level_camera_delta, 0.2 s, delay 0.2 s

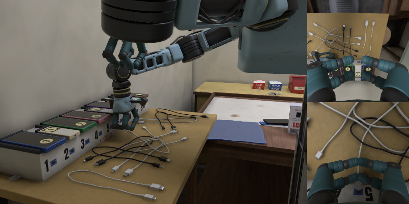R -93 329 878, 11 99 2, -37 5 -93, 0, tips 19 -3 109, 19 6 109, -19 5 108, -19 -5 108. L -67 82 633, -6 100 3, -36 0 -93, 13, tips 19 14 109, 19 -14 109, -19 -14 109, -19 15 109. Base. Camera 1199, 0 24 97, 100 1 0

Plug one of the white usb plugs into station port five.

R500500500500500500500t500513487i500480479m500483483r500517483 L500500500500500500499t500500500i500500500m500500500r500500500 B500500500
